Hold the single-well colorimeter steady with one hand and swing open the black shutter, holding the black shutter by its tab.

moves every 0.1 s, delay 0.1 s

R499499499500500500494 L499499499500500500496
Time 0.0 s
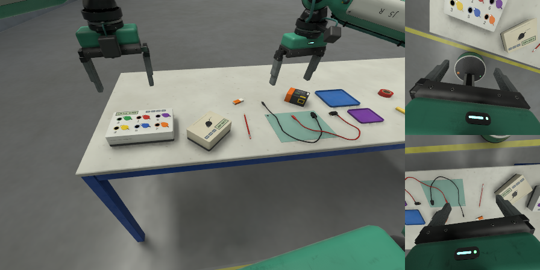C544 R566568376500600499403500474110e630529311 L452558349500600499597500526110e383515287

R495501502500502501500 L504502502501501500500
R488505506499505502482 L512508508501502500491
R479510512497509504500 L521515517502503500500
R470515518495513505483 L530521525502504499488
R463519522493516506500 L537525531503505499500e535512527
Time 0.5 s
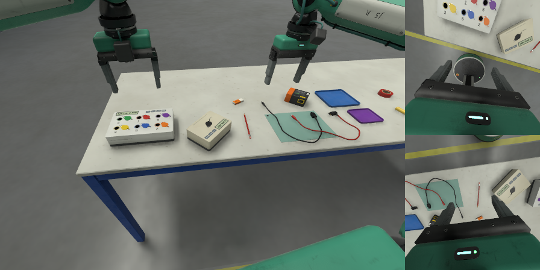C544 R560571381496600496402495483080e627529315 L459562355500600501597500522087e387517291

R459521524492518507483 L541529534504506500489e541514528
R458522524492519507500 L543530534505507500500e543518527
R458523523492520507484 L542532534505507500489e544521525
R459523522491520507500 L540531533505507499500e544521522
R460524521490520506483 L538531531505507499489
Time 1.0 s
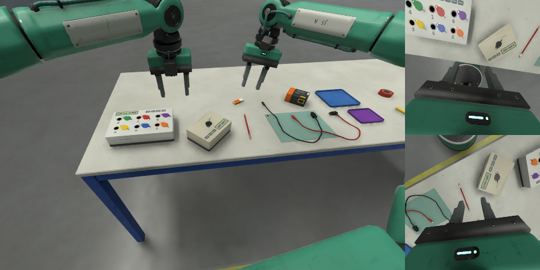C544 R539583393481597485403484518041e611530328 L481578372501600507599499511063e408525305

R462524519489519506500 L535531529505506500500
R464525516489519505485 L533532527505506500488
R467525514488518505500e467518518 L530532524505507500500
R469526511488518504493 L526532521505507500496
R472526508487518504500 L521531518505507501500
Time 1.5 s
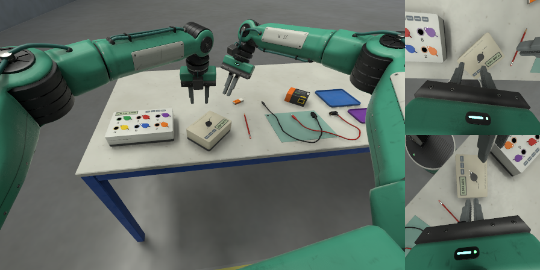C544 R521597402466590473417484553000e594538339 L498595387502599514600498499036e429537312

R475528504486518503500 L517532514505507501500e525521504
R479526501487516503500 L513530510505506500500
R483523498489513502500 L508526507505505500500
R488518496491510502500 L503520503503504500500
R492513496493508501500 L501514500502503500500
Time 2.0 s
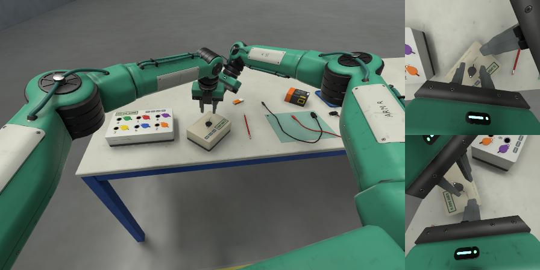C544 R510610404454582465434495575000e584549344 L506610393503598520599499489036e439547315

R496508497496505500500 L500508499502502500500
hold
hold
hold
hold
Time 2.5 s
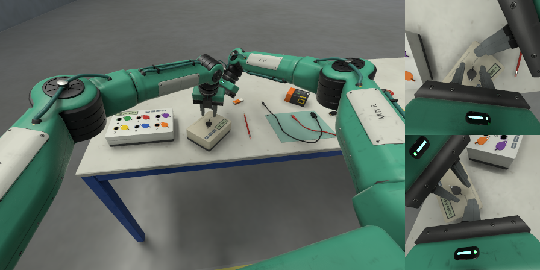C544 R508614404451579463441500580000e583553345 L506614394504597522599500485036e439550315

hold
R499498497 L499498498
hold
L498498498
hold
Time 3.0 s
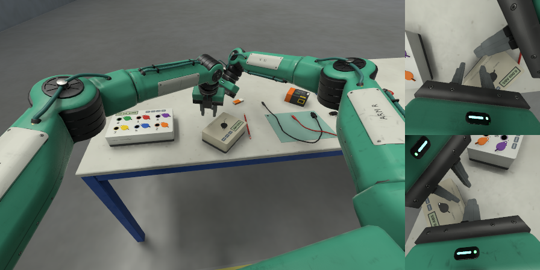C544 R508614403451579463440500580000e583552345 L506614394504597522599500486036e438549315

L499499498
R503499498 L503499498
R515500496 L515500496
R528501495 L528502494
R534502494500499500500 L535503493500499500500e538506499
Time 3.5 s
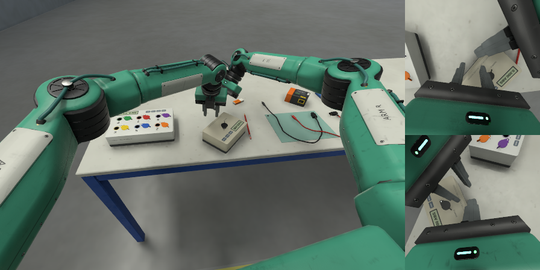C544 R513615403451579463440500580000e586552344 L511615393504597522599499486036e441550315

R532503495 L533502493
R521502496500499500500 L522500495
R510500497 L510500497
hold
R500499498 L499499498
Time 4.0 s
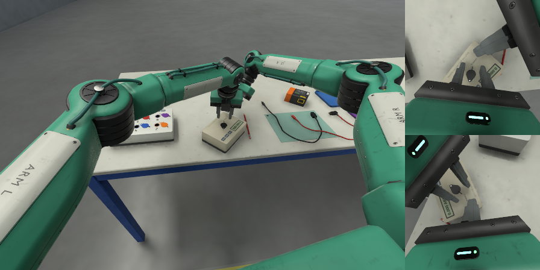C544 R524616402451579463439500580000e594553341 L522616392503597522599500487036e453551314

hold
hold
hold
hold
R499502499
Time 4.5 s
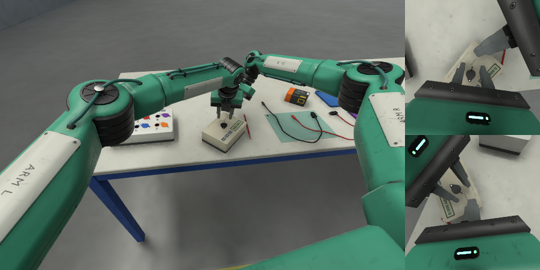C544 R524616401451579463440500580000e595553341 L522616391504597522599499486036e453551314

R499507499
R500510498500499500500
R500509498
R500506499
hold
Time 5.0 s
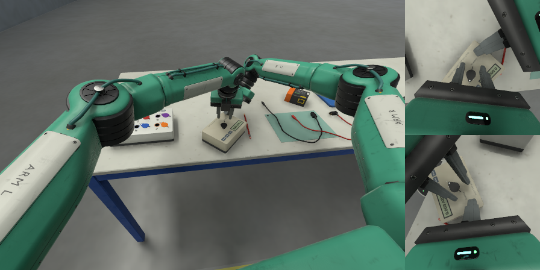C544 R524620401451579462439500579000e594555341 L522616391504597522599499486036e453551314

hold
hold
L500500499500500500480
R499503499 L499502498500499500500
L499504498500498500500
L499505499
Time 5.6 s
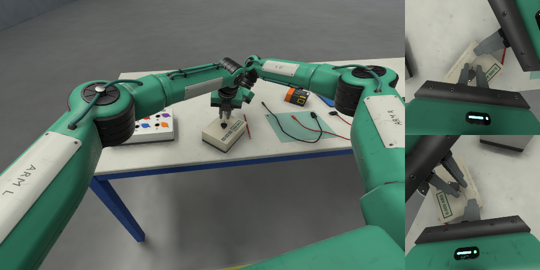C544 R524620402451579462439500579000e594556342 L522616392503597522599499487016e453552314

L499505500500499500500
R499504499 L499504499
L499503499
R499503499 L499503499
L499503499
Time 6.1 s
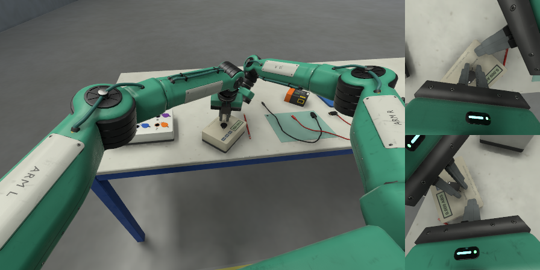C544 R524620402451579462439500579000e593556342 L522619392503597522599500489016e454554315

L499503499
L499503499
L499503499
L499499499
hold
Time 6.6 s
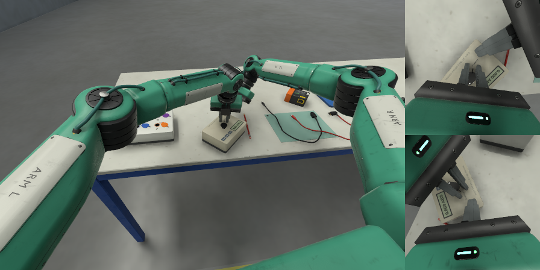C544 R524620402451579462439500579000e593556342 L522620392503597522599500489016e454554315

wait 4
L499499499500500500497
R499504499 L499498499
L500498498500500500497
hold
R499503499 L499500499500500500497
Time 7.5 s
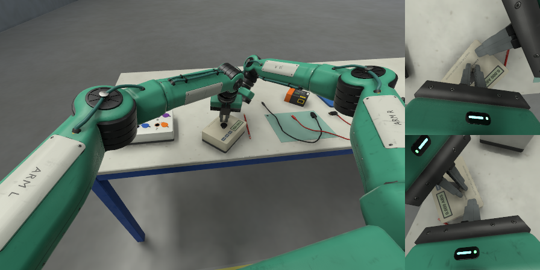C544 R524620402451579462439500579000e593556342 L522620392503597522599500489010e454554315

hold
L499499499500500500497
hold
hold
L496499499500493500500
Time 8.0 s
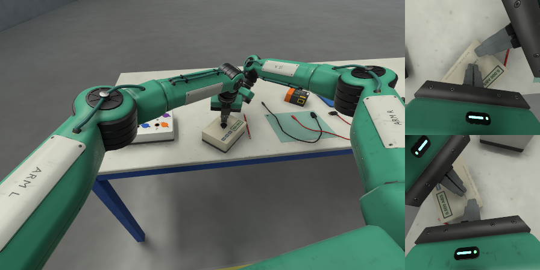C544 R524620402451578462439500579000e593556342 L522620392503598522599500489001e454554315

L493499499500486500500
L490499498500477500509
L487499497500471500500
L486499496500468500500e505498498
L486499494500468500500e506497499
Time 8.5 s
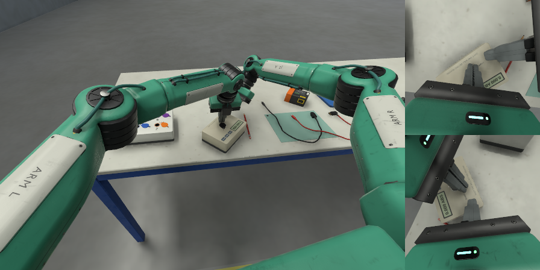C544 R524620402451579462439500579000e593556342 L519620392497598522599500514001e454554314

L487499493500468500500e506499499
L488499492500468500500e506501499
L489499490500467500500e507500499
L490499489500467500500e506502499
L491499488500468500500e505505500
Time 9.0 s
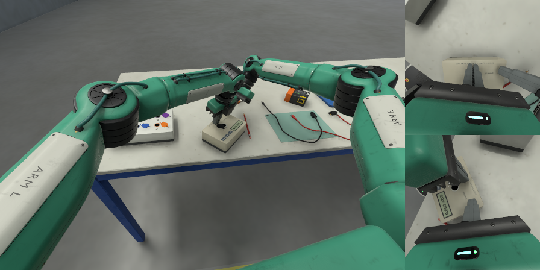C544 R524620402451579462439500579000e593556342 L513620388484598516570500571002e455552314

L492499487500468500500e503507500
L493499487500468500500e504507500
L495499486500468500500e504508500
L496499486500467500500
L497499486500468500500
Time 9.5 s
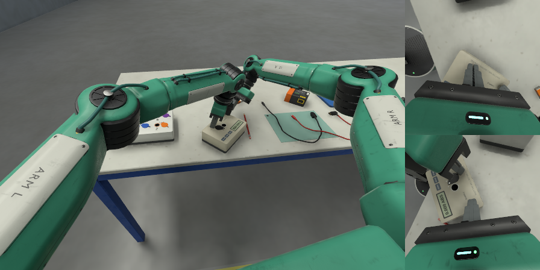C544 R524620402451579462439500579000e593556342 L510620382478597505519500598002e455554314

L499499487500471500500
L500499488500475500500
L500499490499481500500
L500499493499487500500
L499500496500493500500
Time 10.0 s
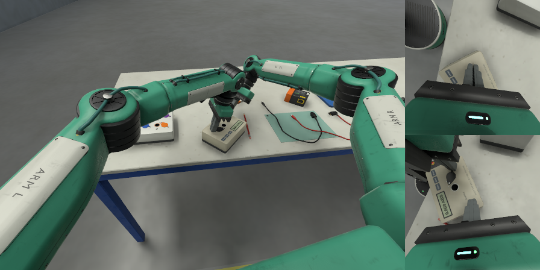C544 R524620402451579462439500579000e593556342 L510620377479597493470500595002e455556314

L499500498
hold
hold
L499499499500501500512
hold
hold
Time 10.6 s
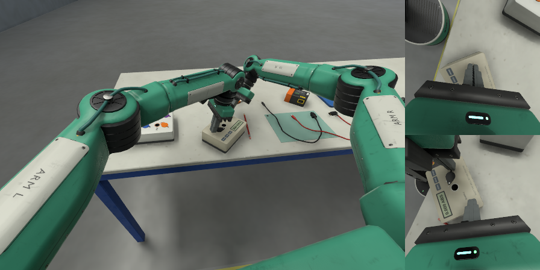C544 R524620402451579462439500579000e593556342 L510620376479597492464500593012e455556314

hold
R499500499 L499496499
R500495499 L499491498
R502484501 L498482497
R505472503 L496472494
R511464506500500500510 L494465491500500500503e492479499
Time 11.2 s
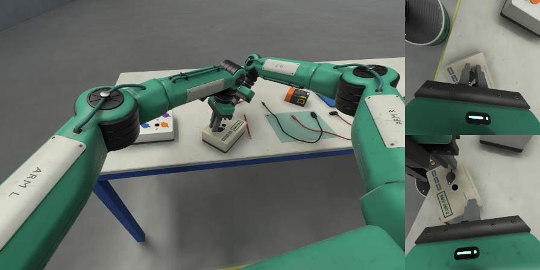C544 R524619402451579462439500579000e594555341 L510618376479597492465500594014e454554314

R516461510500500500507 L491461488
R522460515500500500540 L488460486500500500533
R525460518 L487461484
R525464518500500500540 L487465484500499500512
R521470515500500500520 L488470485
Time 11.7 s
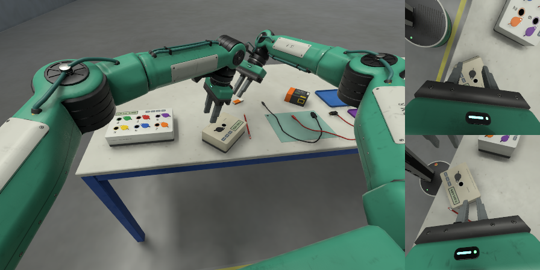C544 R534598409451579462439500579030e592548342 L505597370479597493465499594048e444541314

R515480509 L491480489e491488498
R507490503 L496491494499500500500
L499497497
hold
hold
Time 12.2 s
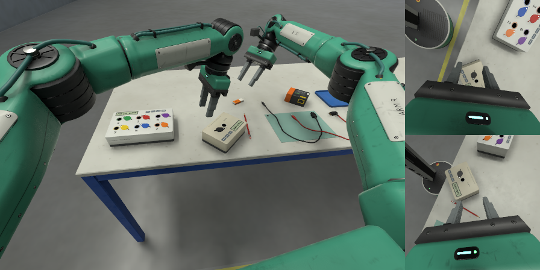C544 R541589414451578462439500579050e587546343 L502589366479597492464500593050e439535313

hold
hold
hold
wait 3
R499499497
hold
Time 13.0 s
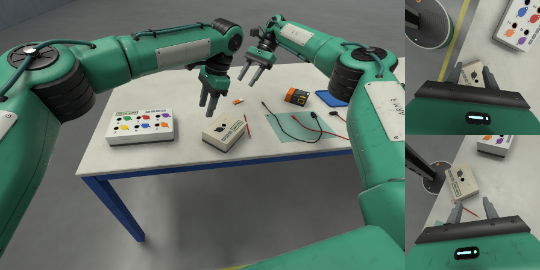C544 R541590414451579462439500579050e587546343 L502589366479597492464500593050e439535313

hold
hold
hold
hold
hold
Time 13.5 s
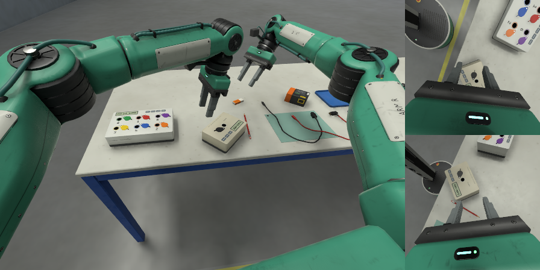C544 R541590414451579462439500579050e587546343 L502589366479597492464500593050e439535313

hold
hold
hold
hold
hold
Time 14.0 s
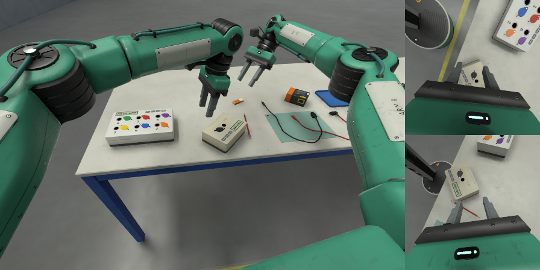C544 R541590414451579462439500579050e587546343 L502589366479597492464500593050e439535313

done
